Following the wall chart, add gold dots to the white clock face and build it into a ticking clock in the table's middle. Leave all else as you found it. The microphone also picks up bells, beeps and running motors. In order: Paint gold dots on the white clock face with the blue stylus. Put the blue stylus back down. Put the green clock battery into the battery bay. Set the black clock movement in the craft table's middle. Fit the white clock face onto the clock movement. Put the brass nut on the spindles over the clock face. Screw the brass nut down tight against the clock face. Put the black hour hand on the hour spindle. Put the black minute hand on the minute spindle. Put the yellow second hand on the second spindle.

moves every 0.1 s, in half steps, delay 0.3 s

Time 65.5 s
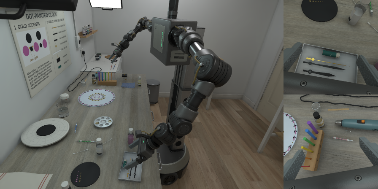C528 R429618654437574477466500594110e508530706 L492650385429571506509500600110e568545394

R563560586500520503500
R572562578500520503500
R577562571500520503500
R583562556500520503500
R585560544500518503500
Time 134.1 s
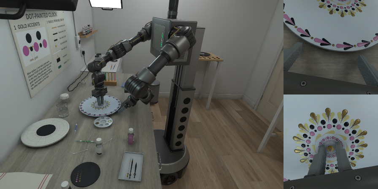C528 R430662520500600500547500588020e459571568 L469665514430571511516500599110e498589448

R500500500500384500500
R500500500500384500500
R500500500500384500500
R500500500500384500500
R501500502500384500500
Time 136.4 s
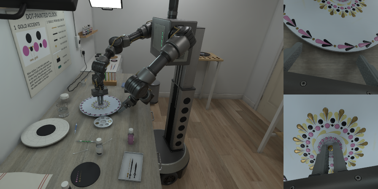C528 R430662520500600500414500450010e455560565 L469665514430571511516500599110e498589448

R500504500500620500500
R500504500500620500500
R500504500500620500500
R498504501500618500500
R500504503500618500500
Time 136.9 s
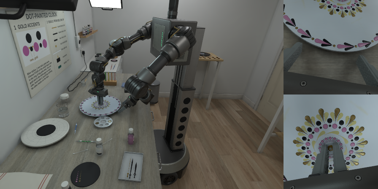C528 R430662520500600500409500541010e457565566 L469665514430571511516500599110e498589448

R500504503500618500500
R500504503500620500500
R500504503500620500500
R501504502500620500500
R501504502500618500500
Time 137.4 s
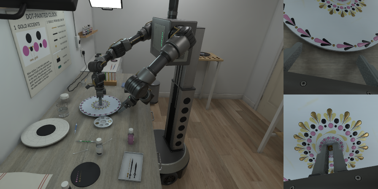C528 R430662520500600500486500599010e458569567 L469665514430571511516500599110e498589448

R501502502500620500500
R501504502500620500500
R500504500500618500500
R500504500500618500500
R501504502500620500500
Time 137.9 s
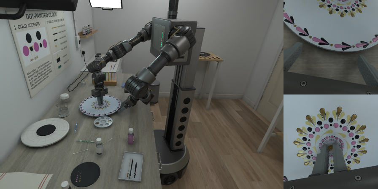C528 R430662520500600500578500563010e459572569 L469665514430571511516500599110e498589448

R501504502500618500500
R501504502500618500500
R500504500500620500500
R500504500500620500500
R500502500500620500500
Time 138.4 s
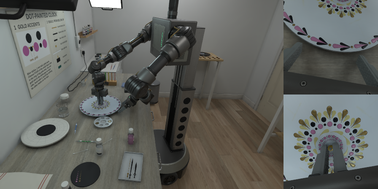C528 R430662520500600500595500468010e460576570 L469665514430571511516500599110e498589448

R500502500500618500500
R501502502500612500500e506516508
R501502502500574500500
R501502502500532500510
hold
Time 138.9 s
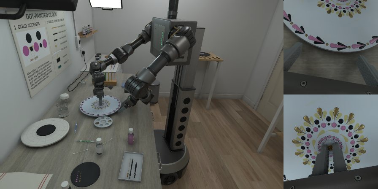C528 R430662520500600500532500405010e462580572 L469665514430571511516500599110e498589448

hold
hold
R498500501500492500500
R498500501500458500500
R498500501500418500500
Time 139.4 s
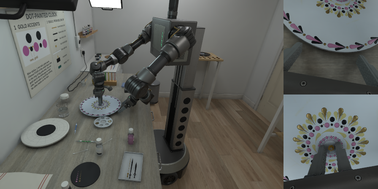C528 R430662520500600500499500400020e463581572 L469665514430571511516500599110e498589448

R500500500500394500500
R500500500500390500500
R500500500500390500500
R500500500500390500500
R501500502500390500500
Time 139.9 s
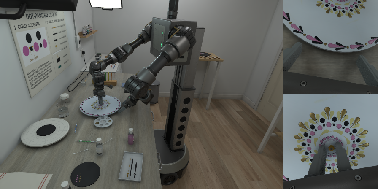C528 R430662520500600500552500415020e461579572 L469665514430571511516500599110e498589448

R500500500500390500500
R500500500500390500500
R500500500500390500500
R500500500500390500500
R500500500500390500500
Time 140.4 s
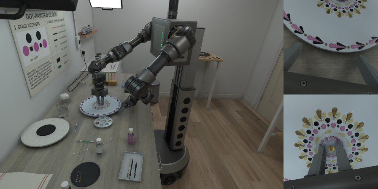C528 R430662520500600500600500493020e460576571 L469665514430571511516500599110e498589448

R500500500500390500500
R500500500500390500500
R502500499500390500500
R502500499500392500500
R500500500500390500500
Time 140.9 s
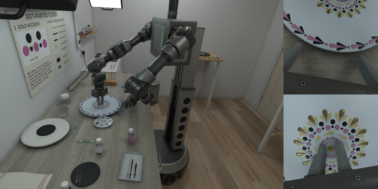C528 R430662520500600500563500578020e459572569 L469665514430571511516500599110e498589448

R500500500500392500500
R500500500500390500500
R502500499500392500500
R500500500500390500500
R500500500500398500500
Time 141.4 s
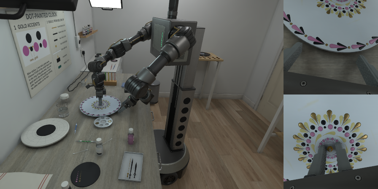C528 R430662520500600500474500597020e458569568 L469665514430571511516500599110e498589448

R501500502500432500500
R501500502500472500480
R498500501
hold
hold
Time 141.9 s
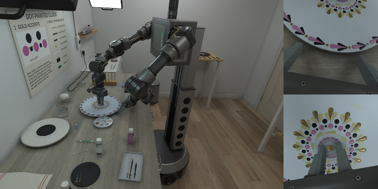C528 R430662520500600500415500552020e457566567 L469665514430571511516500599110e498589448

hold
hold
hold
hold
hold
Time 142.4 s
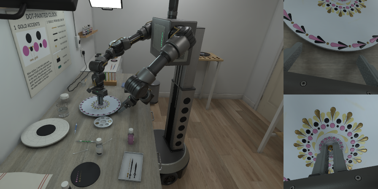C528 R430662520500600500414500551010e457566567 L469665514430571511516500599110e498589448

hold
R502502499500506500500
R502502499500542500500
R502502499500582500500
R500502500500604500500
R498502501500610500500
R498502501500610500500 L496500498e508502494
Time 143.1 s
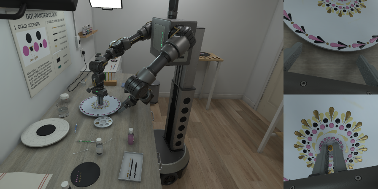C528 R430662520500600500419500559010e457566567 L469665514430571511516500599110e498589448

R501502502500610500500 L492502499e514506486
R501502502500610500500 L492502499e519508485
R500502500500610500500 L493500501e515508487
R500502500500612500500 L493498501e515508490
R503502500500610500500 L493500501e515508490
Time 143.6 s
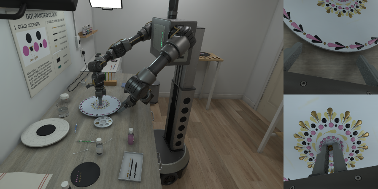C528 R430662520500600500498500600010e458570568 L468665514430571511516500599110e499589447

R503502500500608500500 Le515508490
R506502501500602500500 L494498499
R506502501500570500500 Le509506495
hold
hold
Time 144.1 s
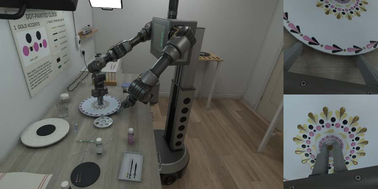C528 R430662520500600500580500560010e459573569 L467665514430571511516500599110e503592444

hold
hold
hold
R504502499499514498500
R504502499499530498500
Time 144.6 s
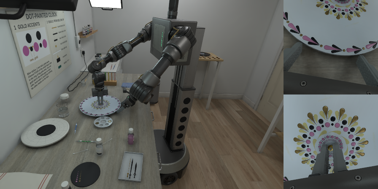C528 R430662520499600500594501533010e459574570 L467665514431571511516500599110e504592443

R504502499499540498500
R504502499500540500500
R504502499500540500500
R504502499499538498500
R504502499499538498500
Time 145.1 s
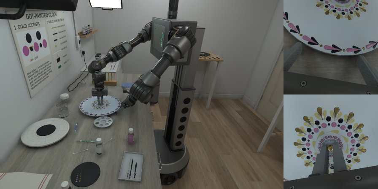C528 R430662520500600500599500516010e459575570 L467665514431571511516500599110e505592443

R504502499500538497500
R506502498499540498500
R506502498500540500500
R506502501500540500500
R506502501499540498500
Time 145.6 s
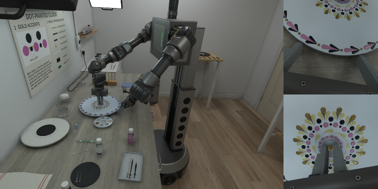C528 R430662520500600500598500482010e460576571 L467665514431571511516500599110e505592443

R504502499499540498500
R504502499500538497500
R506502498500530497500
R506502498500520500500
R506502498500514500500
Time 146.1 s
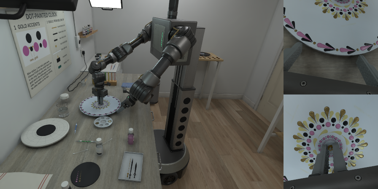C528 R430662520499600500586501449010e460578572 L467665514431571511516500599110e505592443

R504502499499512498500
R504502499499512498500
R506502498499512498500
hold
hold
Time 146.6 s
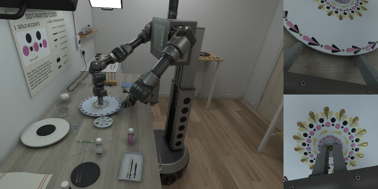C528 R430662520499600500575501434010e461579572 L467665514431571511516500599110e505592443

hold
R506502498500516497500
R506502498500530497500
R506502498500538500500
R506502498499538498500
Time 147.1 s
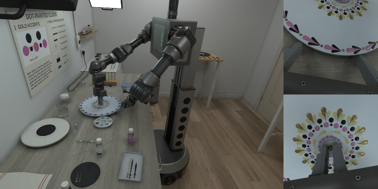C528 R430662520499600500571500430010e461579572 L467665514431571511516500599110e505592443

R506502498499530498500
R500500500500488500500 L500500500500500500500
hold
hold
hold
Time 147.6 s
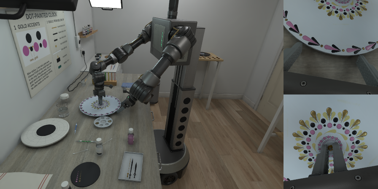C528 R430662520499600500549500413010e462580572 L467665514431571511516500599110e505592443

hold
R500500500500500500510 L510500500e506506501
R500500500500500500520 L516496497e513510500
L515476493502498499500e517508489
R500498500 L504456489503498497491e518498475
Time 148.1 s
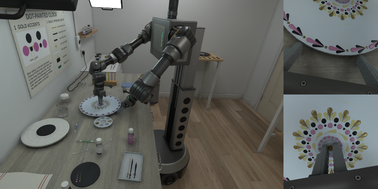C528 R430662520499600500557500418010e461580572 L467665514431571511516500599110e505592443

R500494500 L493452479506494495500e517480455
R498488501 L483454473509490492500e523468440
R500486500 L478456467512488490500e529462432
R500484500 L479456465515488490493e537464431
R500478500 L481458458515488490500e529458440
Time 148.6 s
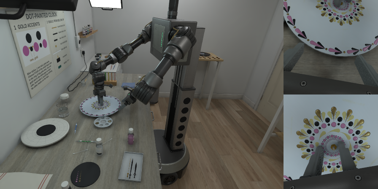C528 R430661520499600500557500418030e461580572 L468657511432573511514497599101e508592438

R498472504 L485464453514488489500e509448451
R498470504 L485464450513486487500e489440462
R496468501500498503500e488484502 L488470451511486488492e484444471
R492470496498494507500e474464506 L491480461508490491500e491458479
R495480509501490504500e462446513 L497490471505494493500e497474484
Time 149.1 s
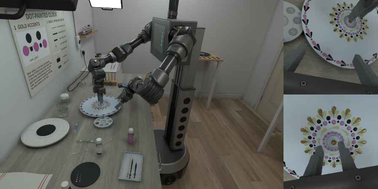C528 R430656520499600500557500418030e460579573 L463647501437577513502485599094e514582423

R500488526506488501500e464450516 L499492477505496493500e501480489
R500490528504488499500e476472518 L499492477503494495500
R497488521503486500500e486486517 L498492478503494495500
R493486516503486503500e487486516 L498492478503494495500
R494484515503486503500e486482517 L497492477503496495500
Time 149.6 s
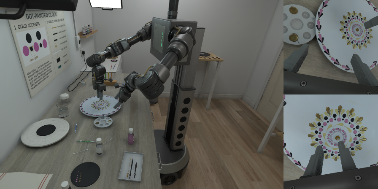C528 R429651523496600501563504422030e454570576 L462642492442580514493478597086e513572417

R494484515501488504500e483482517 L499492477505496496500
R494484515501488504500e484484518 L497490477505494496500
R489480530504478507500e479478531 L498488460508490494493
R477464563510458512500e465456558 L497482427513484487500
R465454593514442517500e452432581 L502480395518476480486
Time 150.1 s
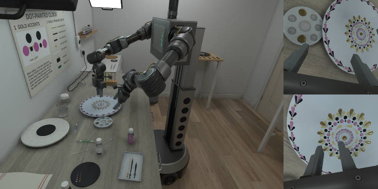C528 R427647527494600502571506429030e450566580 L461640487444582514488476596086e514567414

R463454606518434519500e453416588 L504480382518472478500
R462460611520434518500e461404581 L510486380518472478492
R462462611524434517500e472404573 L512492379518472478500
R461464613526436515500e480408571 L516496378516470479493
R461466613528436516500e489428571 L519500378515470477500
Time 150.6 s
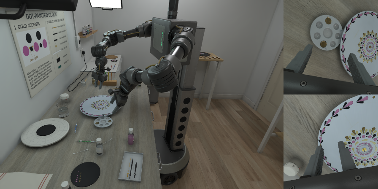C528 R420638546478597506592523467030e441553596 L461636465453587515467467588066e524556404

R461468613530438514500e494446578 L523504383513470479492
R459468614533440515500 L523506383512470477500
R459472614534442513500 L527510385512470477493
R459470614539442512500 L530512382512470477500
R461472613541442513500 L536516383509468477493
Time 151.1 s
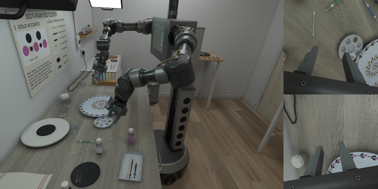C528 R412630571462592511591535521030e436533615 L465635437465592517442464573049e539547397

R461472610543444511500e520488590 L537518384507468476500
R461472613544444510500e527500605 L539522387507468476492
R459474614544446510500e535514619 L546526392507470476500
R462474609544452510500e543518612 L553530394507468476492
R468480591539460509500 L562536402504468476500
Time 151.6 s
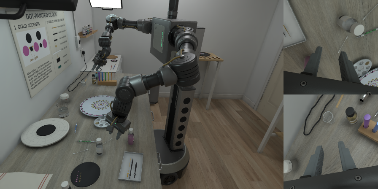C528 R401622602444581517560526576030e439527636 L474639405480596519417473549029e543545396

R480484563529472507500 L572544415502466475492
R489492530515486503500 L586554432501466473500
L583556450501470476500
L561550470500478484500
R502500499 L534538485499488493500
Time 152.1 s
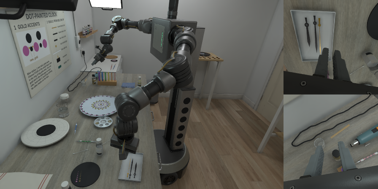C528 R393617625432571520529501596030e448529660 L489648382495598521403490522011e537549398

L513518494
L502504499499500498503
hold
hold
L502500499500500500496
